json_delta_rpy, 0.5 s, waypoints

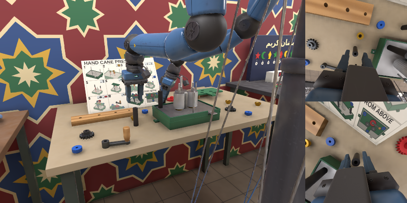R 518 79 62, 24 24 -94, 70 -71 0, 39. L 386 280 122, 17 0 -98, -1 -100 0, 40. Base. Camera -348 511 337, 88 -38 -29, -40 -92 -2

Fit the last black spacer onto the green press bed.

{"right": {"position": {"x": -0.6, "y": 0.2, "z": -5.2}, "grip": 0.00}, "left": {"position": {"x": 0.0, "y": 0.1, "z": -0.1}}}
